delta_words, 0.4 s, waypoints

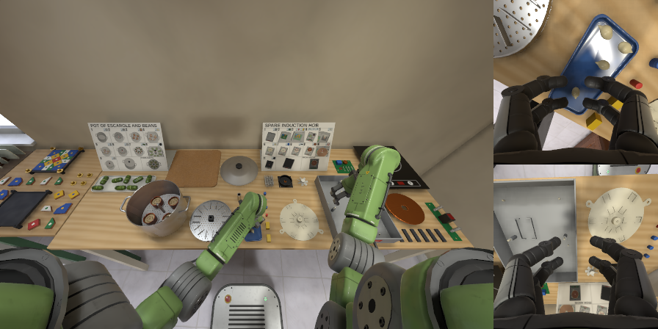R 411 629 344, 0 100 0, -100 0 0, 43, tips 18 -30 146, 18 30 146, -18 30 146, -18 -30 146. L 15 799 293, -4 100 5, 82 1 57, 22, tips 19 19 131, 18 -19 131, -18 -19 131, -18 19 131. Base. Head 0 49. Camera 831, 0 76 65, 100 0 0

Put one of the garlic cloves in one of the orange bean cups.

R tipaway 0 open 1t500500500i500501500m500501500r500500500 L down 23 away 1 tipaway 0 open 1t500501501i500500500m500500500r500500500 B500500500 E499500
